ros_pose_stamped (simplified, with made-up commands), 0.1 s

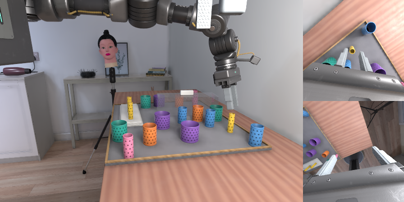R 574 -138 1133, 0 0 -100, 0 -100 0, 110. L 752 248 909, 19 -16 -97, -61 -79 1, 35. Camera 517 -375 1094, -6 96 -27, 100 6 -1
right_pose: {position: {x: 0.5744, y: -0.1377, z: 1.1335}, orientation: {x: -1.000, y: 0.000, z: 0.000, w: 0.000}}
right_gripper: {position: 0.1100}
left_pose: {position: {x: 0.7519, y: 0.2480, z: 0.9094}, orientation: {x: 0.939, y: -0.320, z: 0.119, w: 0.044}}
left_gripper: {position: 0.0348}

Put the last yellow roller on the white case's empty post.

right_pose: {position: {x: 0.5738, y: -0.1364, z: 1.1342}, orientation: {x: -1.000, y: 0.000, z: 0.000, w: 0.000}}
left_pose: {position: {x: 0.7547, y: 0.2489, z: 0.9017}, orientation: {x: 0.939, y: -0.320, z: 0.123, w: 0.043}}
